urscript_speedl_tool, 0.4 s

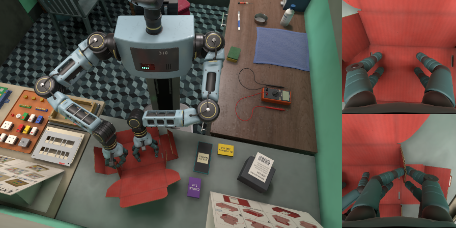R -270 968 272, 6 96 -28, -98 -1 -22, 0, tips 18 5 125, 19 17 132, -19 21 131, -19 -21 131. L -145 1008 320, 13 89 -45, -97 1 -25, 69, tips 19 43 131, 19 -42 131, -19 -42 131, -19 43 131. Base. Camera 1834, -3 88 47, 100 3 0

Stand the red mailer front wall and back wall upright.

speedl(in_tool([-0.039, -0.002, 0.003, 0.01, 0.05, 0.01]), a=5) # right
rq_move(255) # right
set_thumb([0.000, 0.000, 0.000]) # right
set_index([0.000, 0.000, 0.000]) # right
set_middle([0.000, 0.000, 0.000]) # right
set_ring([0.000, 0.000, 0.000]) # right
speedl(in_tool([0.000, 0.000, 0.000, 0.00, 0.00, 0.00]), a=5) # left
rq_move(97) # left
set_thumb([0.000, 0.000, 0.000]) # left
set_index([0.000, 0.000, 0.000]) # left
set_middle([0.000, 0.000, 0.000]) # left
set_ring([0.000, 0.000, 0.000]) # left
set_base([0.000, 0.000, 0.000])
